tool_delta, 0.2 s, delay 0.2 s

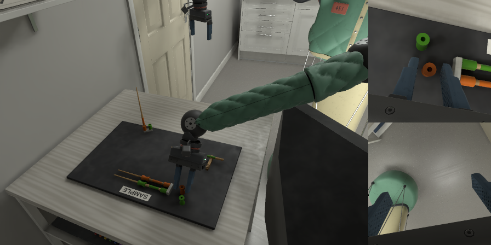R 60 393 1261, 0 100 0, -65 0 76, 110. L -47 634 502, -24 81 -53, -91 0 41, 31. Base. Camera 1492, -4 60 80, 100 6 0

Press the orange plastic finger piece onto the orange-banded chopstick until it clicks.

R500500500 L499501502500500500500 B500500500
